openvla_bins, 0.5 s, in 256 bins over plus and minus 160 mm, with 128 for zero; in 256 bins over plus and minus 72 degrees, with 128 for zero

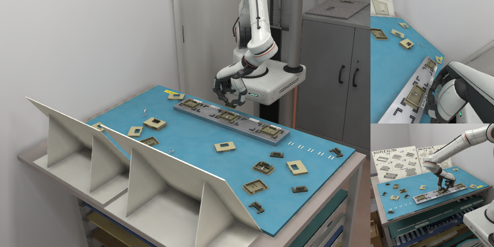R 174 -76 1792, 9 84 54, -74 -30 60, 6, tips 25 47 155, 26 85 157, 9 64 89, -15 61 80, -31 59 73. Base. Camera 904, -7 -87 -50

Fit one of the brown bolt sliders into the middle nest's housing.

128 140 119 119 125 137 0 128 128 128 128 128 128 128 128 128 128 128 128 128 128 128 128 128 128
